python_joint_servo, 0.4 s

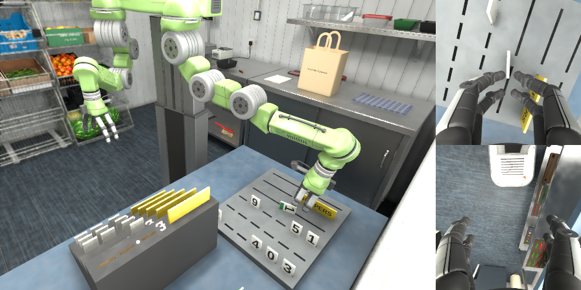R joints -32 -58 96 80 105 165 47, 314 -48 162, 0 0 -100, 0 100 0, 126, tips 18 -74 147, 18 74 147, -18 74 147, -18 -74 147. L joints 86 46 27 15 48 -128 -34, 127 735 81, 1 -24 -97, -100 -10 1, 13, tips 19 16 145, 18 -13 145, -18 -13 145, -18 12 146. Torso joints 763. Base. Camera 814 840 678, -72 -46 -52, -56 83 4
right.servo_j([-0.563, -1.012, 1.679, 1.402, 1.830, 2.879, 0.822])
right.gripper.move(0.126)
right.move_thumb(0.018, -0.074, 0.147)
right.move_index(0.018, 0.074, 0.147)
right.move_middle(-0.018, 0.074, 0.147)
right.move_ring(-0.018, -0.074, 0.147)
left.servo_j([1.498, 0.808, 0.477, 0.265, 0.834, -2.243, -0.591])
left.gripper.move(0.013)
left.move_thumb(0.019, 0.016, 0.145)
left.move_index(0.018, -0.013, 0.145)
left.move_middle(-0.018, -0.013, 0.145)
left.move_ring(-0.018, 0.012, 0.146)
torso.move(0.763)
base.move(0.000, 0.000, 0.000)

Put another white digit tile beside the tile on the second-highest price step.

left.servo_j([1.498, 0.825, 0.431, 0.274, 0.813, -2.211, -0.611])
left.gripper.move(0.022)
left.move_thumb(0.019, 0.019, 0.146)
left.move_index(0.018, -0.019, 0.146)
left.move_middle(-0.018, -0.019, 0.146)
left.move_ring(-0.018, 0.019, 0.147)
